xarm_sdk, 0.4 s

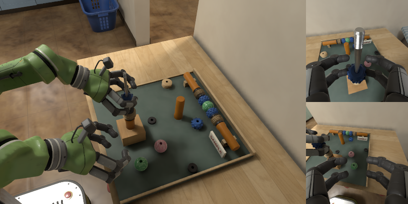R 431 -161 219, 78 16 -60, 20 -98 0, 40, tips 18 -28 131, 18 28 130, -18 28 130, -18 -28 130. L 517 -5 206, 80 -21 -56, -25 -97 0, 32, tips 18 24 131, 18 -24 130, -18 -26 131, -18 26 131. Base. Camera 402 -460 731, 23 61 -76, 94 -35 1
right.set_servo_cartesian([431.4, -161.4, 218.6, 180.0, -52.9, 11.4])
right.set_gripper_position(270)
right.move_thumb(18.4, -28.0, 130.6)
right.move_index(18.4, 28.0, 130.4)
right.move_middle(-18.4, 28.3, 130.4)
right.move_ring(-18.4, -28.0, 130.4)
left.set_servo_cartesian([516.9, -4.6, 205.7, -179.9, -55.9, -14.8])
left.set_gripper_position(217)
left.move_thumb(18.4, 24.3, 130.6)
left.move_index(18.4, -23.9, 130.4)
left.move_middle(-18.4, -26.3, 130.7)
left.move_ring(-18.4, 26.3, 130.7)
base.move(0.0, 0.0, 0.0)

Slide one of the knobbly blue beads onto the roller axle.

right.set_servo_cartesian([431.7, -161.6, 218.4, 179.9, -53.0, 11.4])
right.set_gripper_position(267)
right.move_thumb(18.4, -27.1, 130.6)
right.move_index(18.4, 28.1, 130.3)
right.move_ring(-18.4, -28.3, 130.5)
left.set_servo_cartesian([517.2, -4.8, 176.3, -179.9, -56.0, -14.9])
left.move_index(18.4, -24.2, 130.5)
left.move_middle(-18.4, -3.3, 120.7)
left.move_ring(-18.4, 4.3, 120.8)
